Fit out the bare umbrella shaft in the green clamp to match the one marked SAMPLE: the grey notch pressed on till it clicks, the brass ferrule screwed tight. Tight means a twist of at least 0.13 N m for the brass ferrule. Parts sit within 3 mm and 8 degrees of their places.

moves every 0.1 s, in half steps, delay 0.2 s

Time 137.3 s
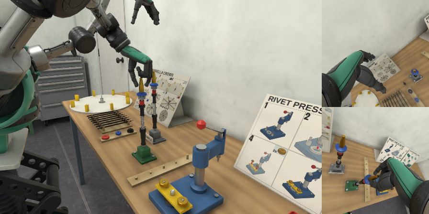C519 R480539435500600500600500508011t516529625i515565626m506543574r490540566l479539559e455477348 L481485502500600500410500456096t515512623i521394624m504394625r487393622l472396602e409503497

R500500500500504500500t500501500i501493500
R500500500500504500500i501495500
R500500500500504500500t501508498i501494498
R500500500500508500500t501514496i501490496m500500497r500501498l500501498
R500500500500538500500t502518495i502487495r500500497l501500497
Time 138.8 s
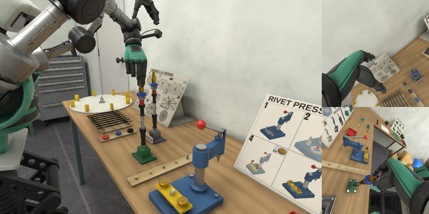C519 R480539435501600501524501403001t509534624i516557625m506544566r490541558l478541553e451478380 L481485501500600500410500456096t515512623i521394624m504394625r487393622l472396602e409503496

R500500502500528500500m500501499r500501499e496504513
Rt504512496
R495498503502500500500t497507497
Rt494506497
R497500504t494503499i502491497m500500502r500500501l500500501
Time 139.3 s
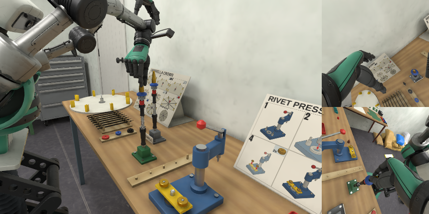C519 R480539435501600500475500403000t523541623i516557625m507545563r490543556l478541551e450480387 L482485501500600500410500456096t515512623i521394624m504394625r487393622l472396602e409503496

R497500504502492502500t493496501i500499499m500500504r500499504l501498503
R497500504500460502500t493489502i499506500m500500506r500498508l501497505
R498500502500422500500t494488501i499507500m500499508r500499505l501498506
R496500499500402500500t494490501i499506500e484464463
R498498498500396502500t498496500m500499504r500500502l500501503e497472445
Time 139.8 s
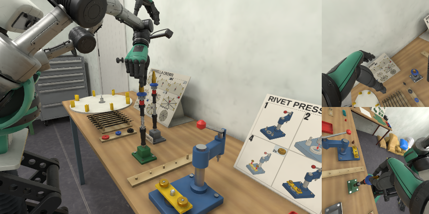C519 R480540435500600500492500400004t517534624i515561625m507545568r490541562l479539555e450480386 L482485501500600500410500456096t515512623i521394624m504394625r487393622l472396602e409503496

R500498498500394502500t500499500i500501500r500499503l500500502
R502500498500396500500t501501500m499500501r500500502l500500501
R500500498500398500500i500499500r500500502
R496500499500398500500m500500501
R496500499502396500500e531526398
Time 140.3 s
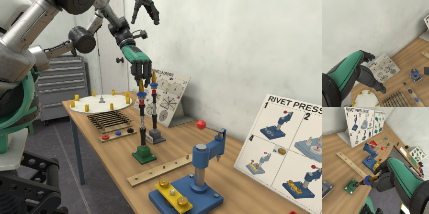C519 R481540435500600500576500435011t515528624i515565625m506543574r490540565l479539560e450474372 L481485501500600500410500456096t515512623i521394624m504394625r487393622l472396602e409503496

R498500500502398502500
R500500498500432500500
R500500498500472500500
hold
hold
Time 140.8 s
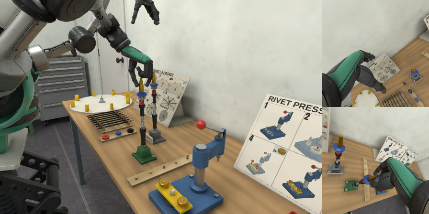C519 R480539435501600500600499507010t515529624i515565625m507543574r490540566l479539559e456478349 L482485501500600500410500456096t515512623i521394624m504394625r487393622l472396602e409503497

Rt500502500i500499500
R500500500502504500500t500505500i500496500
R500500500500506500500t500505500
R500498500500506500500t500501500i501495500
R500498500500506500500t500500499i501495500
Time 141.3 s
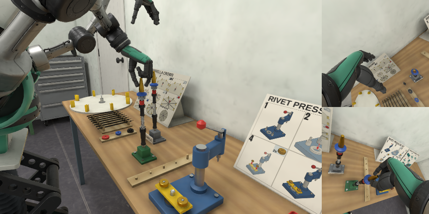C519 R480539435500600501600500506007t515531625i515562625m507543574r490540566l479539559e456479348 L481485501500600500410500456096t515512623i521394624m504394625r487393622l472396602e409503497

R502500500500512500500
R502500500500544500500t500502500i500499500
R500500500500578500500t500508498i500496498m500500499r500500499
R500498502500598498500t501513497i501491497m500500497r500500497l500500497
R500498502498602498500t503515496i502489496l501500497e487494593
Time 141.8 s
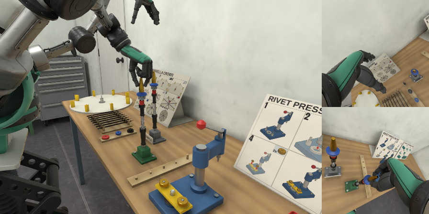C519 R480539435500600501599501483006t514530625i516558626m507543574r490540566l479539559e456478353 L481485501500600500410500456096t515512623i521394624m504394625r487393622l472396602e409503496

R502498502498602500500m500500497r500500497
R502498500500602500500i502489496m500500497r500500497l501501497
R500498500500602500500t507513497m500500497
R500498500498602500500m500500497r499500497l500500498e499524557
R498500500498602500500m500500497r499500497l500500498e489514557
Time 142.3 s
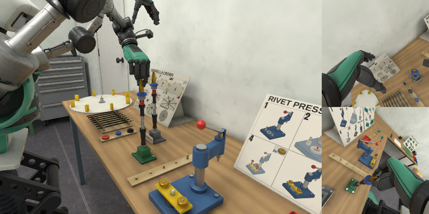C519 R480539435500600501546501411002t511533624i517557625m507544570r491540562l479540555e453478374 L481485502500600500410500456096t515512623i521394624m504394625r487393622l472396602e409503496

R496498499500594500500e478502549
R494496501500560500500t500508497m500500497r500501497l500501498
Rt498505498i501490496m500500497
Rt498507498l500501499
R491498505502498500500m500501498r500501499l500501499
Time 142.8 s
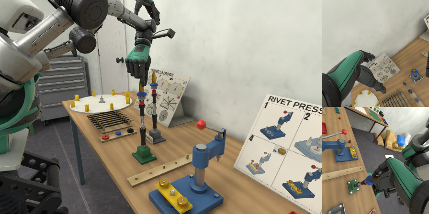C519 R481539435500600500475500403000t518540623i517554624m507544565r490541558l479540552e450481387 L482485501500600500410500456096t515512623i521394624m504394625r487393622l472396602e409503496

hold
Rt498507497m500501499r500501499
Rt498505498i500493498
Rt499502499i500498499
R489498506500488500500t500499500i500501500r500499500
R487498506500454502500t500498500e498490486
R489500504500418502500t499498500i500501499e499480469
R492500501500398502500t499497500i500501499e495472455
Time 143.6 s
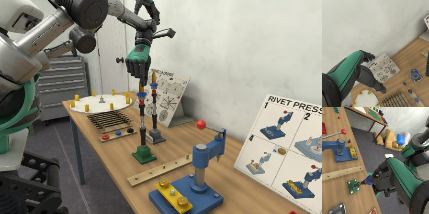C519 R481539435501600500477500403000t519540623i517556625m507545563r490542556l478541551e450481387 L482485501500600500410500456096t515512623i521394624m504394625r487393622l472396602e409503496

R494500501500394500500t497494501i499503500m500499502r500500502l500499501e493468444
R496500499500394502500t495492501i498505501m500498506
R498498498500392502500t495492501i498506501m500498507r500499505l501498505
R500500498500392500500t497496500m500500506l501499504e504486414
R498500498500394500500t499499500i499501500m500500504e515506405
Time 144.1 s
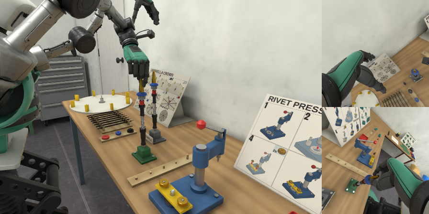C519 R480539436500600500557500418005t517532624i516562625m507544565r490541558l478541552e450475375 L481485502500600500410500456096t515512623i521394624m504394625r487393622l472396602e409503497

R498500500500396500500m499501503r500500502l500501503
R500500500502404500500i500499500r500500502
R500498500502438500500m500500502r500500502l500500502
Rm500500502r500500502l500500501
R498498502500496500500r500500502
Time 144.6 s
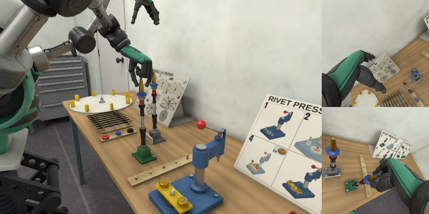C519 R480539435500600500600500497011t515529624i515565626m506543572r490540563l479540557e455477351 L481485501500600500410500456096t515512623i521394624m504394625r487393622l472396602e409503496

Rl500499501
Rr500500501
R500500498
hold
R501500496
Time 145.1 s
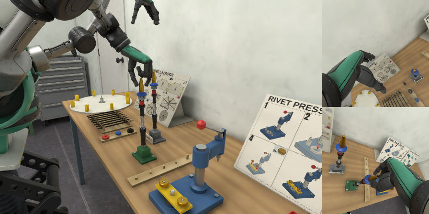C519 R480539436500600500600500508010t515529624i515565626m506543574r490540565l478539559e455478348 L481485502500600500410500456096t515512623i521394624m504394625r487393622l472396602e409503496

R501500496
hold
hold
R500500500500502500500t500501500i500497500
R500500500500504500500t500504500i500494500
R500500500500506500500
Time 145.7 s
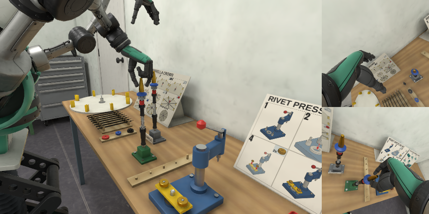C519 R480539435500600500600500508010t515529624i515565626m506543574r490540566l478539559e455478348 L481485501500600500410500456096t515512623i521394624m504394625r487393622l472396602e409503496

Rt500499500i501494500
R500498500500504500500i501494500
R500498500500512500500
R498500500500544500500t501506499i501495498m500500499
R498500502500578500500t501509499i501493497m500500497r500500497l501501498
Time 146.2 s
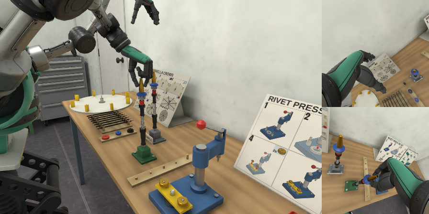C519 R480539435500600500600500504006t515529624i516558626m506543574r490540566l478539559e455478349 L481485501500600500410500456096t515512623i521394624m504394625r487393622l472396602e409503496

R497498504498598498500t501508498i501494497
R499498504498602498500t503508498i501493497m500500497r500500497l501501497
R500498502500602500500t505509498i501492497m500500497r500500497
R500498500500602500500t505509498i501490497m500500497r500500497l500500498e494512576
R500498500500602500500t504511497i501489496m500500497r500500497l500500498
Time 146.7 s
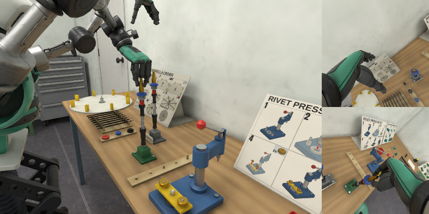C519 R480539435500600501581500441004t512531624i516557625m506544571r490540563l479540557e453476366 L481485501500600500410500456096t515512623i521394624m504394625r487393622l472396602e409503496

R498498502498602500500t504512497i502488496m500500497r500500497l500500498
R496500501500600500500m500500497l500501498e498520552
R494498501500594500500i502489496m500500497r499501498l500501498e482504548
R493496503500560500500t500509497m500500497l500501498
R493498505500522500500
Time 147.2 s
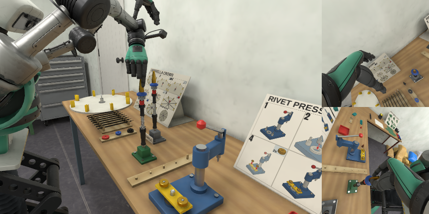C519 R481540435500600500501500400000t516534624i517555625m506544566r491540558l479541553e452481383 L482485501500600500410500456096t515512623i521394624m504394625r487393622l472396602e409503496

Rt499506498m500501498r500501499
hold
R496498501500500500500r500502499
Rt498505498
Ri501489495
hold
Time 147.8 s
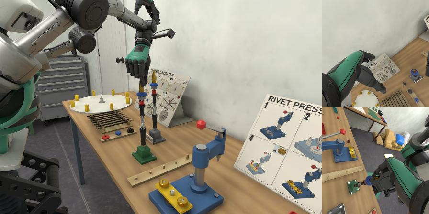C519 R481540435501600500474500403000t517537623i517554625m506545563r490542556l478542551e451481387 L482485501500600500410500456096t515512623i521394624m504394625r487393622l472396602e409503496

Ri501492497
R493498505502496500500t500502499i501497499
R491498507502490500500t501500500i500501500
R491498505502460502500t500499500i500501500
R491498503502424502500t499498500i500501500e485472477
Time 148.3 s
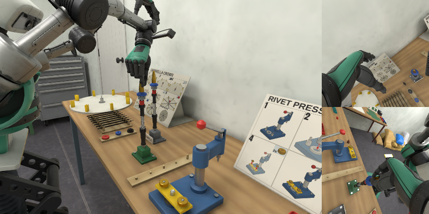C519 R481540435501600499474500403000t517536623i517554625m506545563r490543556l478542551e451481386 L482485501500600500410500456096t515512623i521394624m504394625r487393622l472396602e409503496

R492498501500402502500t499497500i500501500e482464463
R494498499500396500500t499495500i499504500m500500501
R498500498500396502500t498493501i499509500m500500502r500498504l500498504e511484433
R500500498500396502500t497492501i498509499m500499507r500499504l500499503
R502500498500396500500t498496501i499505500m500499504r500500505l501498504
